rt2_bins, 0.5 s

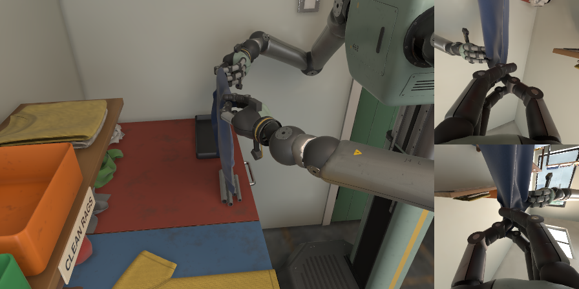R 495 -115 1160, 47 88 -6, -88 47 -2, 0, tips 0 0 141, 23 -4 142, 0 11 148, -23 -2 144. L 501 80 1159, 40 -91 -5, 92 40 0, 0, tips 0 -1 143, 23 7 142, 0 -13 149, -23 6 143. Base. Camera 577 799 1511, -5 -84 -54, -100 8 -3

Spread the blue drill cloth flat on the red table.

0 126 128 128 129 129 130 255 128 128 128 128 128 128 128 128 128 128 128 128 126 128 128 127 129 126 255 128 128 128 128 128 128 128 128 128 128 128 128 128 128 128
